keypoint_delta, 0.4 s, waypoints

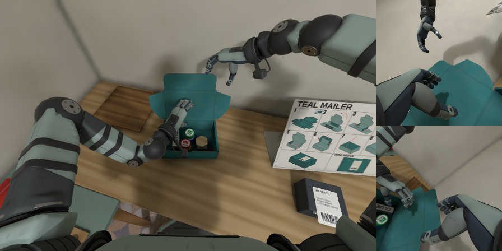R 99 315 429, -20 97 13, -83 -23 50, 66, tips 12 0 105, 18 79 106, 3 78 105, -11 79 103. L 0 466 395, 39 61 69, -29 79 -54, 65, tips 12 -1 104, 18 -78 105, 3 -79 105, -11 -79 103. Base. Head 1 54. Camera 648, 0 81 59, 100 0 0

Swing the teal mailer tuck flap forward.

R463518562500499500507503495t500500500i500500500m500500500r500500500 L500501501500503499502494502t500500500i500500500m500500500r500500500 B500500500
